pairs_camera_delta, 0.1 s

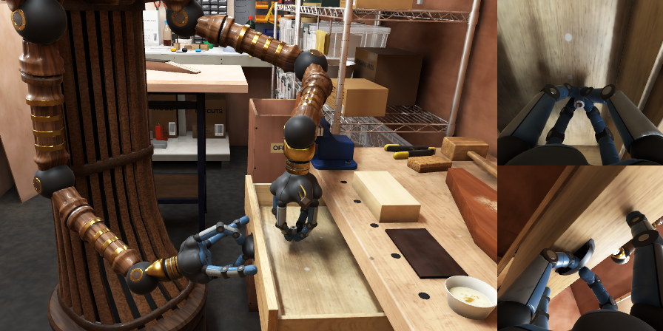R -3 194 1059, 94 -33 -5, -33 -87 -36, 0, tips 0 -6 166, 117 0 177, 0 10 157, -116 0 177. L 117 180 1128, -3 93 36, -65 26 -71, 11, tips 0 14 178, 15 0 178, 0 -17 178, -15 0 178. Camera 1334, 3 -93 -36

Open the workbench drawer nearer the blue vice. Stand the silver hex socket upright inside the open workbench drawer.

R: position x=-4 y=+3 z=+0 rotation rx=+0.0 ry=-0.1 rz=+0.5 grip=+1 thumb thumb_x=+0 thumb_y=+17 thumb_z=-17 index index_x=-1 index_y=+0 index_z=+0 middle middle_x=+0 middle_y=-13 middle_z=-9 ring ring_x=+1 ring_y=+0 ring_z=+0 | L: position x=-1 y=+8 z=+2 rotation rx=-0.1 ry=+0.0 rz=-0.1 grip=-11 thumb thumb_x=+0 thumb_y=-22 thumb_z=-14 index index_x=-33 index_y=+2 index_z=-24 middle middle_x=+2 middle_y=+34 middle_z=-24 ring ring_x=+31 ring_y=-1 ring_z=-22
